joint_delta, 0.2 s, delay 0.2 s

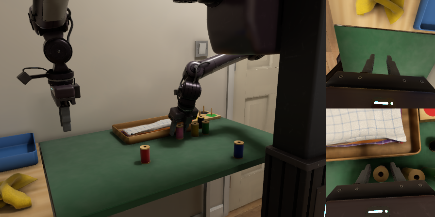R joints 57 8 -101 84 -56 -54 149, 428 56 809, 43 3 -90, 7 -100 0, 52. L joints 94 115 -109 116 -71 -9 3, 272 506 953, 10 0 -100, 99 6 10, 32. Torso joints 818. Base. Camera -472 554 1164, 88 -42 -24, -44 -90 -2

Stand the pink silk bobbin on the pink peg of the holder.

R499500501499498500500492 B500500500
